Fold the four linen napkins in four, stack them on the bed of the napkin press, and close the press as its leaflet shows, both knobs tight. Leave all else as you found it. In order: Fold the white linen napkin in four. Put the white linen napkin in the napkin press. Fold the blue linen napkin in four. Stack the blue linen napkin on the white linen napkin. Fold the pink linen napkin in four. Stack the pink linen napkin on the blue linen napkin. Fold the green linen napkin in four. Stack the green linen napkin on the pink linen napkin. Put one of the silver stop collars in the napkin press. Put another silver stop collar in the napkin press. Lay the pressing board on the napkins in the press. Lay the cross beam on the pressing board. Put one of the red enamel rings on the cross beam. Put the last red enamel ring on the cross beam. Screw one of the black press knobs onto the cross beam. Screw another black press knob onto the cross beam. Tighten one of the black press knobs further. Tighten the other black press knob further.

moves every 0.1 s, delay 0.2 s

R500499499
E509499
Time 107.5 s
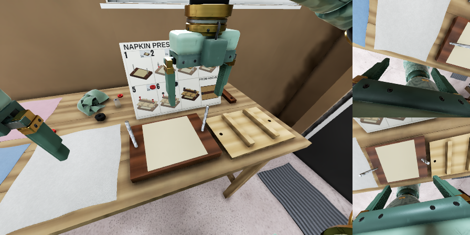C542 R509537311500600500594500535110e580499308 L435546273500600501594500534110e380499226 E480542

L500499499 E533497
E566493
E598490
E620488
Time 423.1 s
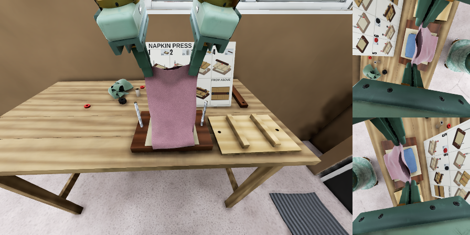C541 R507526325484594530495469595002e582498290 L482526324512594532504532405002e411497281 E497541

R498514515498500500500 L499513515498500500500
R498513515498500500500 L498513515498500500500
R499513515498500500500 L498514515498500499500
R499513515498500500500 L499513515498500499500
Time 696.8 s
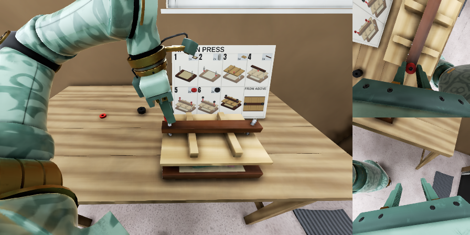C541 R597553225499591542586479547050e605542141 L495550311526597504515500401027e414516327 E534541

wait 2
L500501500
L500503500
L500504499
L500505499
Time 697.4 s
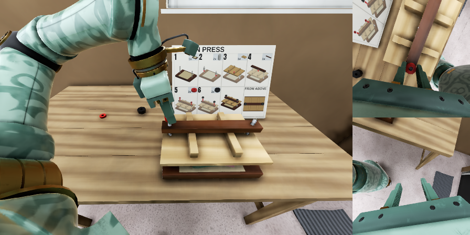C541 R597553225499591542586479547050e605542141 L495550311526597504515501401027e414516327 E534541

L500505500
L500505500
L500505500
L500505500
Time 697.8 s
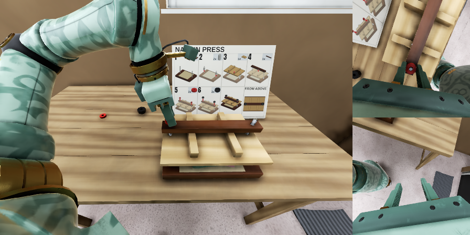C541 R597553225499591542586479547050e605542141 L495553310526597504515500401027e414518327 E534541

L500505500
L500505500
L500505500
L500504500
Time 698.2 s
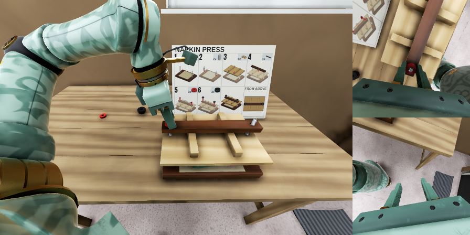C541 R597553225499591542586479547050e605542141 L495555311526597504515501401027e413519327 E534541

L500504500
L500499500
hold
hold
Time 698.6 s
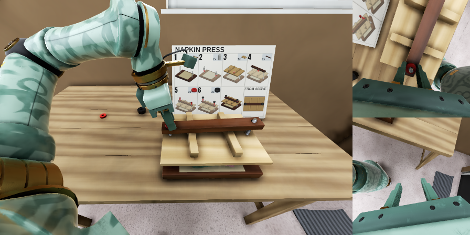C541 R597553225499591542586479547050e605543141 L495556311526596505515501401027e413519328 E534541

hold
hold
hold
L500500499500500499516
hold
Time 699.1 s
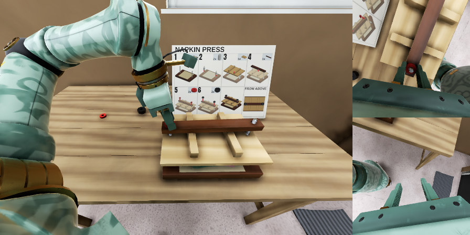C541 R597553225499591542586479547050e605542141 L495556311525597504515500401026e413519328 E534541

L500500500
hold
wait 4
L500495499
L499489499500500501500
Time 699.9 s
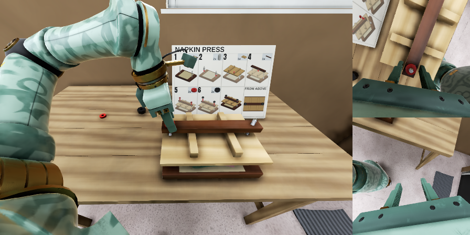C541 R597553225499591542586479547050e605542141 L495556311526596504515500401042e413520327 E534541

L497485499
L496483499
L493487500500499500500
L490493501500497500500
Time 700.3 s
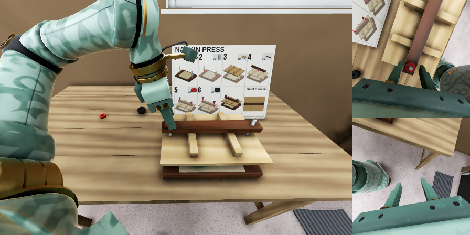C541 R597553225499591542586479547050e605542141 L495551310525597504515500401042e413516327 E534541

L484498503500494500500
L477501507500492500500
L469502511500491500500
L463503514500491501500
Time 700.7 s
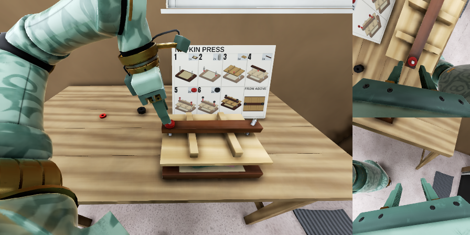C541 R597553225499591542586479547050e605542141 L489548312525597506521501402042e406518323 E534541

L460503516500491501500
L459504517500491500500
L459504517500491500500
L460504518500491501500
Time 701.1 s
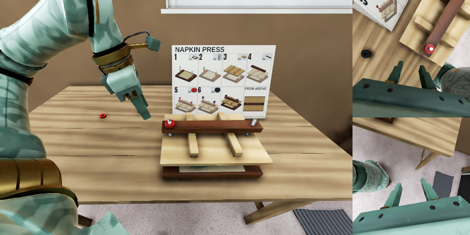C541 R597553225499591542586479547050e605542141 L472550318524597509535500406042e391527314 E534541

L463505517500491501500
L465506516500490501500
L466506517500490501500
L466507517501491501500
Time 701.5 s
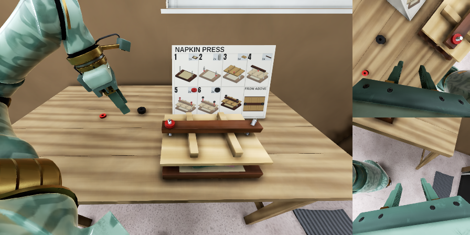C541 R597553225499591542586479547050e605542141 L455552326523597512548500412042e381537304 E534541

L467509517501491500500
L467510517500490500500
L467510518500490501500
L468511518501490501500
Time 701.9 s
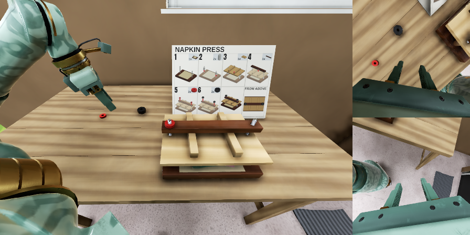C541 R597553225499591542586479547050e605542141 L440556333521596515560500420042e375543294 E534541

L470513518501490501500
L471513518500491501500
L473515518500491500500
L476516519501491500500
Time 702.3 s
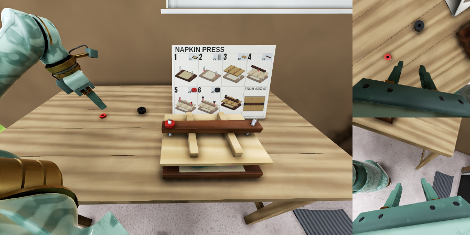C541 R597553225499591542586479547050e605542141 L426561341518597518571500430042e372547287 E534541

L479519518501494500500
L482522517e502512498
L486520515
L491515510
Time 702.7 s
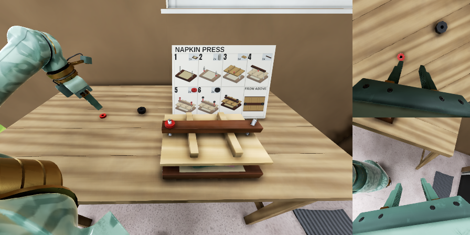C541 R597553225499591542586479547050e605542141 L416570349516597520578500438042e372551285 E534541

L496508504
hold
L500499500
hold
